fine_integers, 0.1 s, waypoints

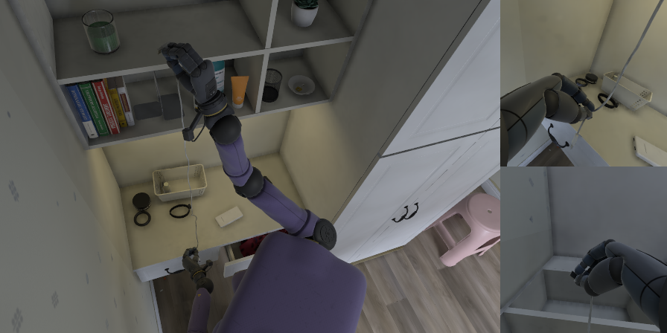R 472 -167 1224, 92 -9 37, -37 4 93, 0, tips 18 36 104, 26 50 106, 7 50 106. L 454 -149 173, 18 -81 -56, -98 -22 0, 0, tips 17 -35 106, 26 -42 107, 7 -42 107. Camera 118 291 1688, 18 -53 -83, -89 -44 9
47173,-16651,122394,9615,8678,12781,0,1753,3565,10373,2632,4959,10555,718,4965,10558,45424,-14920,17348,18401,-14722,9715,0,1657,-3548,10645,2632,-4220,10721,718,-4223,10722

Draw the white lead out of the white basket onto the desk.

47200,-16710,122388,9611,8680,12781,0,1928,5305,9548,2632,3737,9885,718,4439,10286,45319,-14842,16337,18350,-14649,9723,0,1866,-5321,9969,2632,-3125,10104,718,-3526,10404
